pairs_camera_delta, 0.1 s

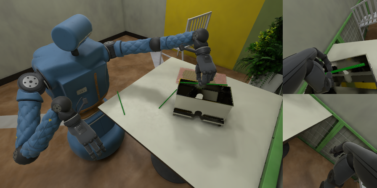R -215 223 642, 3 73 68, 74 44 -51, 96, tips 17 -13 122, 29 106 123, 6 107 125, -18 107 121. L 283 -46 680, 5 82 57, -17 -55 82, 0, tips 17 -37 107, 24 -53 109, 6 -44 65, -13 -42 58. Camera 631, -3 -73 -68

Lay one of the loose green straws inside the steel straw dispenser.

R: position x=+0 y=+0 z=+0 rotation rx=+0.1 ry=+0.0 rz=+0.0 | L: position x=+13 y=+3 z=-2 rotation rx=+0.0 ry=+4.3 rz=+3.5 thumb thumb_x=+1 thumb_y=-3 thumb_z=-1 index index_x=+0 index_y=+4 index_z=-3 middle middle_x=+0 middle_y=+0 middle_z=+0 ring ring_x=+0 ring_y=+0 ring_z=+0
